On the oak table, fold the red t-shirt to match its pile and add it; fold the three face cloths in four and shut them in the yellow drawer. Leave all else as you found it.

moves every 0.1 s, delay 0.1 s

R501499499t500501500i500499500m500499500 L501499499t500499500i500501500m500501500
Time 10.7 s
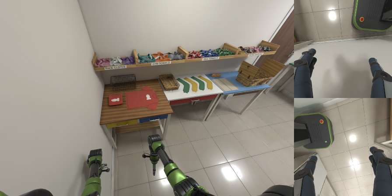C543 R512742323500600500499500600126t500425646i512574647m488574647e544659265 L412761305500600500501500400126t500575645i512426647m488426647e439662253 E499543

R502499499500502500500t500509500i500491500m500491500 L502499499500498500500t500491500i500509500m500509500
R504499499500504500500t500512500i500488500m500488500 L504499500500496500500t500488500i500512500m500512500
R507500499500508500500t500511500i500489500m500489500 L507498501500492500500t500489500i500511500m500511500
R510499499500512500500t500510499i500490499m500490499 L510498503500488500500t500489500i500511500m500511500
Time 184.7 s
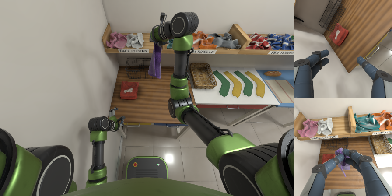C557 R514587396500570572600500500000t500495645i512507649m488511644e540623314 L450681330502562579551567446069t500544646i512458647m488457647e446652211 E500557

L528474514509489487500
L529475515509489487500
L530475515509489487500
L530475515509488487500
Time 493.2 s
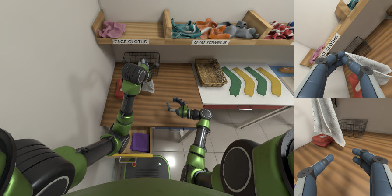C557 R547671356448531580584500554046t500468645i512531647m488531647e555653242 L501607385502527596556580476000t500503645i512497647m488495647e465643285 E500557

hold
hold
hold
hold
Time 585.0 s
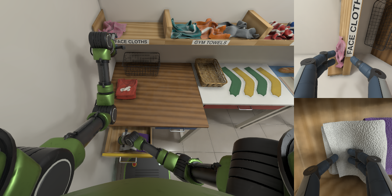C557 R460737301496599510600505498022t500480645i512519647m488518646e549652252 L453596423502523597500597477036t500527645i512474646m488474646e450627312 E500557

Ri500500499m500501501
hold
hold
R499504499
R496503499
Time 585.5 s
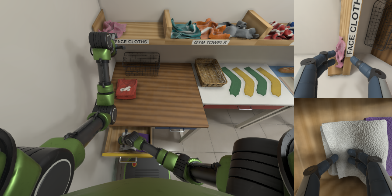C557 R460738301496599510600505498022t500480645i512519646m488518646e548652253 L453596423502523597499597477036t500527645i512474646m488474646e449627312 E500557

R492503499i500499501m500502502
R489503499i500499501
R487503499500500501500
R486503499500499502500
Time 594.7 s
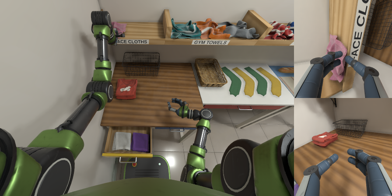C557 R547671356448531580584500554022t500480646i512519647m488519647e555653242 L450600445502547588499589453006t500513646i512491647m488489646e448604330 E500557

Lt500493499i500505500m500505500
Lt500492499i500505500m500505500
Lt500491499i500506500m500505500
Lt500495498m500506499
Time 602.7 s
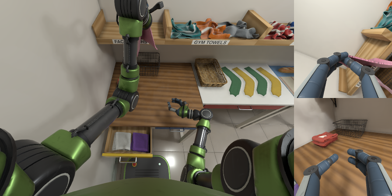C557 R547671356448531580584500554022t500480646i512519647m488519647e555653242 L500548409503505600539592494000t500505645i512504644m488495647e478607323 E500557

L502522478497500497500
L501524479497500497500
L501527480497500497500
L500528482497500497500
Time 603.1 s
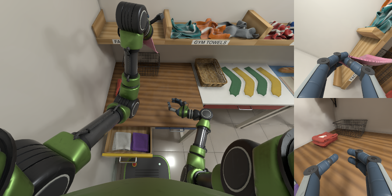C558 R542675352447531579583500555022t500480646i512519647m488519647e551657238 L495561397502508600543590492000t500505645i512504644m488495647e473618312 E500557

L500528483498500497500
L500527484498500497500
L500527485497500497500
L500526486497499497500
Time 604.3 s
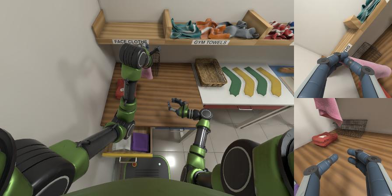C557 R547671356448531580584500554022t500480646i512519647m488519647e555653242 L501586389503520598551584482000t500505645i512504644m488495647e472634299 E500557

L499528491496500497500
L499529492496500498500
L499529493496500498500
L499527494497500498500
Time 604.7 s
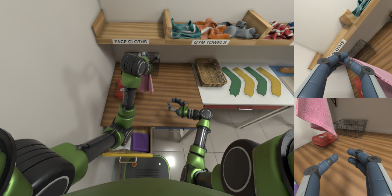C557 R547671356448531580584500554022t500480646i512519647m488519647e555653242 L501597386503524597554582478000t500505645i512504644m488495647e468639292 E500557

L499525494497500498500
L499520496
L499515497498499499500
L499509498499500499500
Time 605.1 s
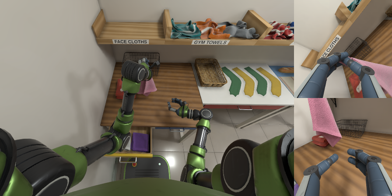C557 R547671356448531580584500554022t500480646i512519647m488519647e555653242 L501605385503527596555580476000t500505645i512504644m488495647e466642287 E500557

hold
hold
hold
hold
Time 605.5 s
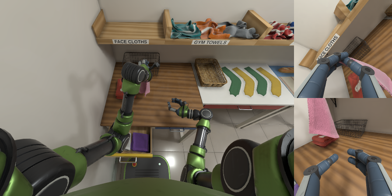C557 R547671356448531580584500554022t500480646i512519647m488519647e555653242 L501607385504528596556579475000t500505645i512504644m488495647e465643285 E500557

hold
hold
hold
hold
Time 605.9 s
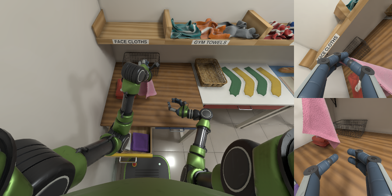C557 R547671356448531580584500554022t500480646i512519647m488519647e555653242 L501607385504528596556579475000t500505645i512504644m488495647e465643285 E500557

hold
hold
hold
hold
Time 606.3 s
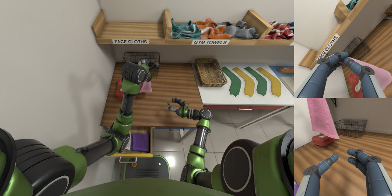C557 R547671356448531580584500554022t500480646i512519647m488519647e555653242 L501607385504528596556579475000t500505645i512504644m488495647e465643285 E500557

hold
hold
hold
hold
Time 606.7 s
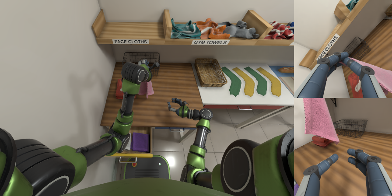C557 R547671356448531580584500554022t500480646i512519647m488519647e555653242 L501607385504528596556579475000t500505645i512504644m488495647e465643285 E500557

hold
hold
hold
hold
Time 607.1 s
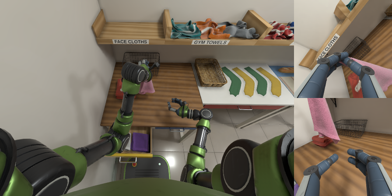C557 R547671356448531580584500554022t500480646i512519647m488519647e555653242 L501607385504528596556579475000t500505645i512504644m488495647e465643285 E500557

hold
hold
hold
hold
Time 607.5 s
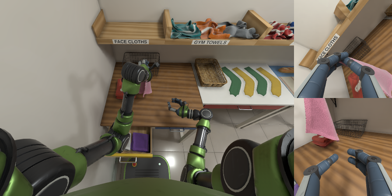C557 R547671356448531580584500554022t500480646i512519647m488519647e555653242 L501607385504528596556579475000t500505645i512504644m488495647e465643285 E500557

hold
hold
hold
hold
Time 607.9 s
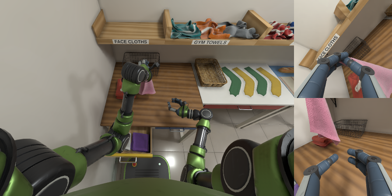C557 R547671356448531580584500554022t500480646i512519647m488519647e555653242 L501607385504528596556579475000t500505645i512504644m488495647e465643285 E500557

hold
hold
hold
hold
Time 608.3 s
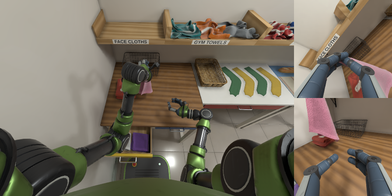C557 R547671356448531580584500554022t500480646i512519647m488519647e555653242 L501607385504528596556579475000t500505645i512504644m488495647e465643285 E500557

hold
hold
hold
hold
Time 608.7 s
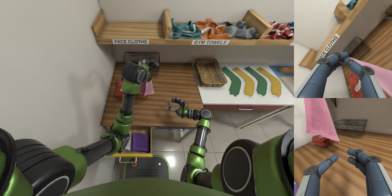C557 R547671356448531580584500554022t500480646i512519647m488519647e555653242 L501607385504528596556579475000t500505645i512504644m488495647e465643285 E500557

hold
hold
hold
hold
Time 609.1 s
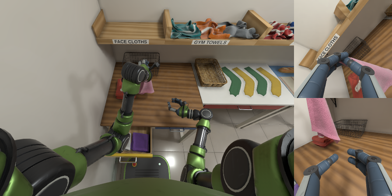C557 R547671356448531580584500554022t500480646i512519647m488519647e555653242 L501607385504528596556579475000t500505645i512504644m488495647e465643285 E500557

hold
hold
hold
hold
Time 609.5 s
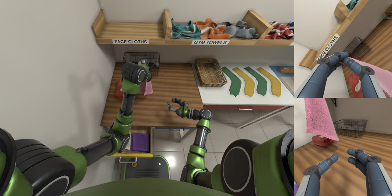C557 R547671356448531580584500554022t500480646i512519647m488519647e555653242 L501607385504528596556579475000t500505645i512504644m488495647e465643285 E500557

hold
hold
hold
hold
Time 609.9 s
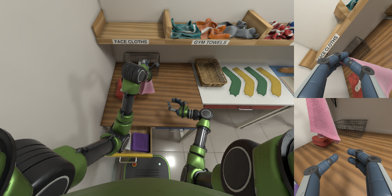C557 R547671356448531580584500554022t500480646i512519647m488519647e555653242 L501607385504528596556579475000t500505645i512504644m488495647e465643285 E500557

hold
hold
hold
hold
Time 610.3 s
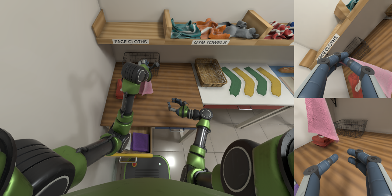C557 R547671356448531580584500554022t500480646i512519647m488519647e555653242 L501607385504528596556579475000t500505645i512504644m488495647e465643285 E500557

hold
hold
hold
hold
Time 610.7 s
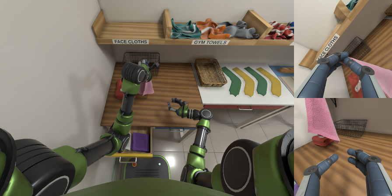C557 R547671356448531580584500554022t500480646i512519647m488519647e555653242 L501607385504528596556579475000t500505645i512504644m488495647e465643285 E500557

hold
hold
hold
hold
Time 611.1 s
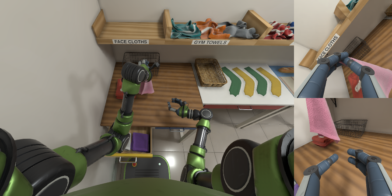C557 R547671356448531580584500554022t500480646i512519647m488519647e555653242 L501607385504528596556579475000t500505645i512504644m488495647e465643285 E500557

hold
hold
hold
hold
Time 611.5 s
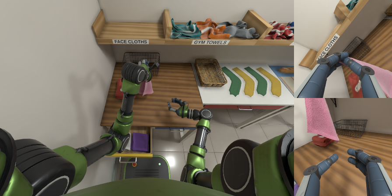C557 R547671356448531580584500554022t500480646i512519647m488519647e555653242 L501607385504528596556579475000t500505645i512504644m488495647e465643285 E500557

hold
hold
hold
hold
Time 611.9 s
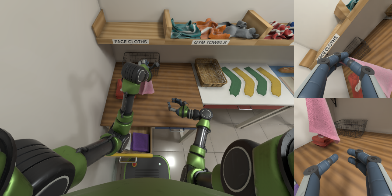C557 R547671356448531580584500554022t500480646i512519647m488519647e555653242 L501607385504528596556579475000t500505645i512504644m488495647e465643285 E500557

hold
hold
hold
hold
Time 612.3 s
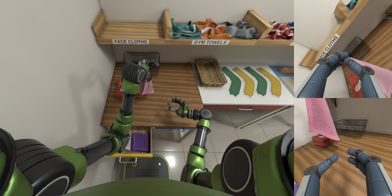C557 R547671356448531580584500554022t500480646i512519647m488519647e555653242 L501607385504528596556579475000t500505645i512504644m488495647e465643285 E500557

hold
hold
hold
hold
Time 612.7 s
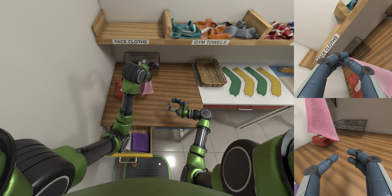C557 R547671356448531580584500554022t500480646i512519647m488519647e555653242 L501607385504528596556579475000t500505645i512504644m488495647e465643285 E500557

hold
hold
hold
hold
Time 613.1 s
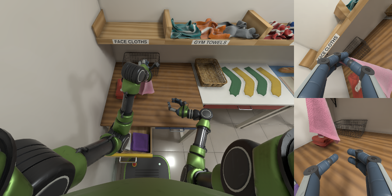C557 R547671356448531580584500554022t500480646i512519647m488519647e555653242 L501607385504528596556579475000t500505645i512504644m488495647e465643285 E500557

hold
hold
hold
hold
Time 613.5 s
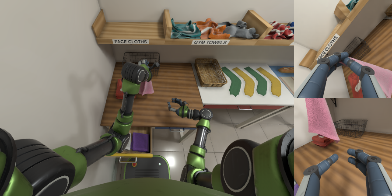C557 R547671356448531580584500554022t500480646i512519647m488519647e555653242 L501607385504528596556579475000t500505645i512504644m488495647e465643285 E500557

hold
hold
hold
hold
hold
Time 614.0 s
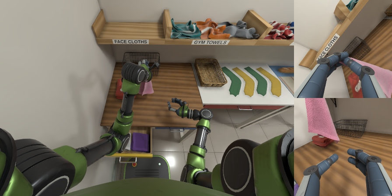C557 R547671356448531580584500554022t500480646i512519647m488519647e555653242 L501607385504528596556579475000t500505645i512504644m488495647e465643285 E500557

hold
hold
hold
hold
hold
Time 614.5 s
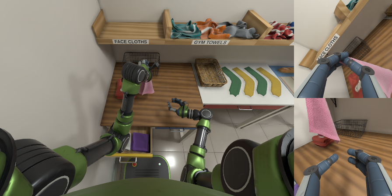C557 R547671356448531580584500554022t500480646i512519647m488519647e555653242 L501607385504528596556579475000t500505645i512504644m488495647e465643285 E500557

hold
hold
hold
hold
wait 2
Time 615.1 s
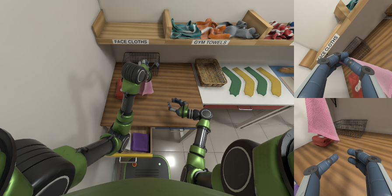C557 R547671356448531580584500554022t500480646i512519647m488519647e555653242 L501607385504528596556579475000t500505645i512504644m488495647e465643285 E500557

hold
hold
hold
hold
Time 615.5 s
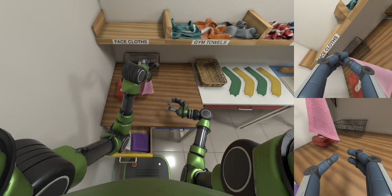C557 R547671356448531580584500554022t500480646i512519647m488519647e555653242 L501607385504528596556579475000t500505645i512504644m488495647e465643285 E500557

hold
hold
hold
hold
hold
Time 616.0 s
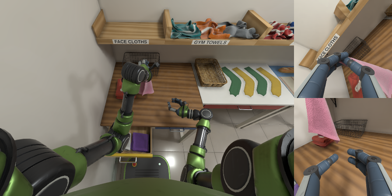C557 R547671356448531580584500554022t500480646i512519647m488519647e555653242 L501607385504528596556579475000t500505645i512504644m488495647e465643285 E500557

hold
hold
hold
hold
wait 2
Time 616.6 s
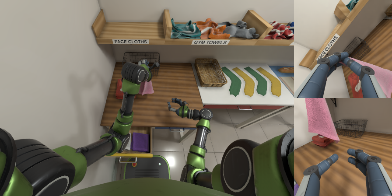C557 R547671356448531580584500554022t500480646i512519647m488519647e555653242 L501607385504528596556579475000t500505645i512504644m488495647e465643285 E500557

hold
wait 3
L499499499500500501500
L499499499501500503500
L500499499501501506500
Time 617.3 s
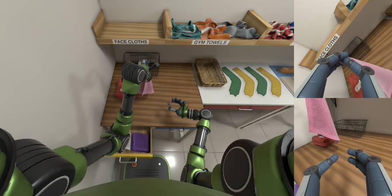C557 R547671356448531580584500554022t500480646i512519647m488519647e555653242 L501607385504528596555579475000t500505645i512504644m488495647e465643285 E500557

L500499498501502508500
L500499498501502509500
L499499498501502510500
L499499499501503511500
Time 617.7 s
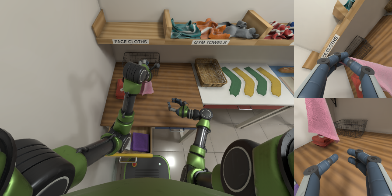C557 R547671356448531580584500554022t500480646i512519647m488519647e555653242 L501607385503527596548584475000t500505645i512504644m488495647e466643285 E500557

L499500499500503511500
L499500499500503511500
L500500499501502511500
L499499499501502511500
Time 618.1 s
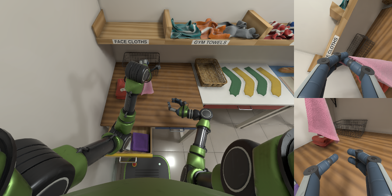C557 R547671356448531580584500554022t500480646i512519647m488519647e555653242 L501607385503527596536590474000t500504645i512504644m488495647e467642286 E500557

L499499498501503511500
L499499498501503511500
L500499499501503511500
L499499499501502511500
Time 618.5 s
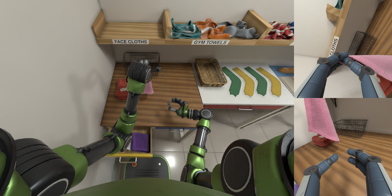C558 R542675352447531579583500555022t500480646i512519647m488519647e551657238 L495612379501526597522594475000t500504644i512504644m488495647e464646281 E500557

L499499499501502511500
L499499499501503511500
L500499499501503511500
L499499499501503511500
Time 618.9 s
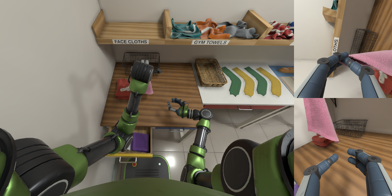C557 R547671356448531580584500554022t500480646i512519647m488519647e555653242 L501607385502525597508596475000t500504644i512505644m488495647e470641286 E500557

L499499498501502511500
L499499498501502511500
L499499499501503511500
L499500499501503510500
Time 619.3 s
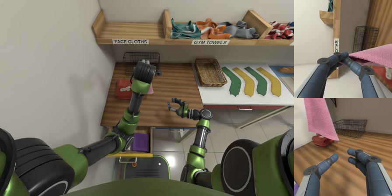C557 R547671356448531580584500554022t500480646i512519647m488519647e555653242 L501607385502524597494597476000t500504644i512505644m488495647e471641286 E500557

L499500499501502509500
L500500498501502507500
L500499499500501506500
L499499499
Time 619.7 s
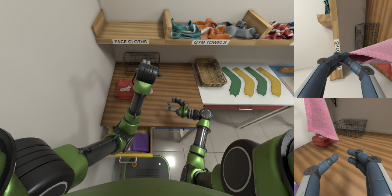C557 R547671356448531580584500554022t500480646i512519647m488519647e555653242 L501607385502523597483596478000t500504644i512505644m488495647e471641286 E500557

hold
hold
hold
hold
